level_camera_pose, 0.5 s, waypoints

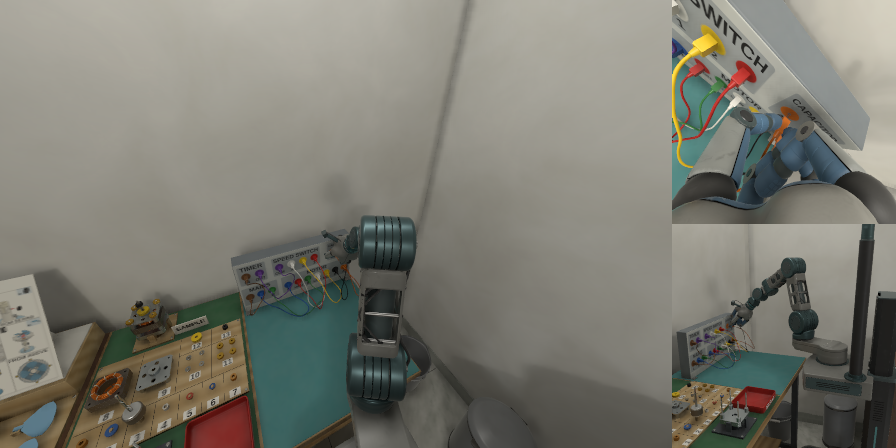R 1 573 731, -31 71 63, 89 0 45, 7, tips 0 -17 157, -23 0 94, 0 9 157, 17 0 122. Base. Camera 762, 0 51 86, 100 0 0
R500643433469571563589500545007t500500500i500500500m500500500r500500500 B500500500

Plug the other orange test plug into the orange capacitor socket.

R499644435469571563589500545000t500502501i499500505m500498499r507500486
